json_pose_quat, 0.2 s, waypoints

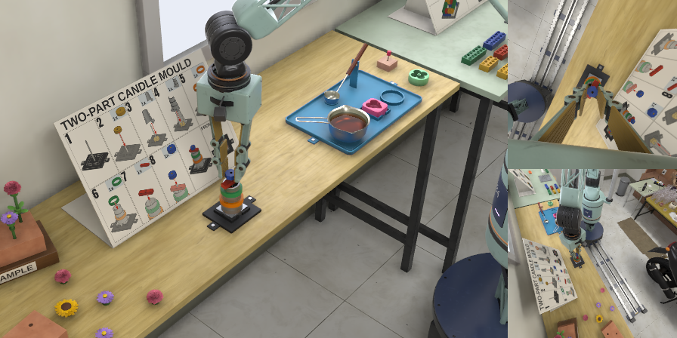R 824 234 138, 0 -1 -100, 96 -29 0, 27. Camera 658 1598 1253, 6 -77 -63, -100 -9 0
{"arm": {"position": [0.824, 0.234, 0.138], "rotation": [0.002, 0.804, 0.595, -0.002], "gripper": 0.027}}

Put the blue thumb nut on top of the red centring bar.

{"arm": {"position": [0.824, 0.234, 0.137], "rotation": [0.002, 0.802, 0.597, -0.002], "gripper": 0.039}}
